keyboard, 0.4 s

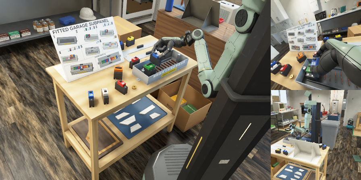R 201 652 1129, -60 60 -52, -66 0 75, 24, tips 19 26 148, 20 83 150, 8 54 76, -13 52 67. Base. Camera 797, 7 64 76, 99 -10 0

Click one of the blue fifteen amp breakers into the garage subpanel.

> a1 f32 s1 x16
